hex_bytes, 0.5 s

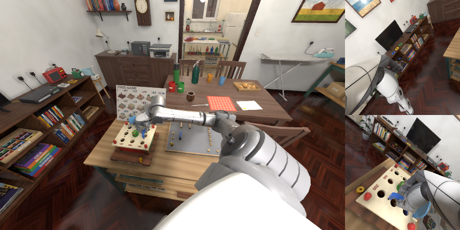R -180 562 472, 0 100 0, -99 0 11, 9, tips 16 37 134, 25 63 136, 7 62 135, -11 40 67. L -511 227 -141, 0 100 0, 84 -1 -55, 104, tips 9 10 133, 25 -112 135, 6 -113 135, -11 -113 131. Base. Head -42 42. Camera 719, 0 67 74, 100 0 0

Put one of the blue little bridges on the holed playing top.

7FF8038AA810800800FFF800800800800800800800800800800800800800800800800800800000800800800800800800800800800800800800800800800800800
